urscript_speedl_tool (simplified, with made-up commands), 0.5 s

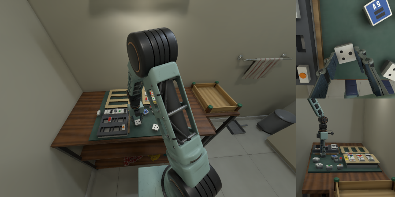R -80 651 417, 1 100 0, 93 -1 36, 44. Base. Camera 709, 0 70 71, 100 0 0

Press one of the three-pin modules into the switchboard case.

speedl(in_tool([0.007, -0.014, -0.078, 0.00, 0.00, -0.06]), a=5)
rq_move(195)
set_base([0.000, 0.000, 0.000])
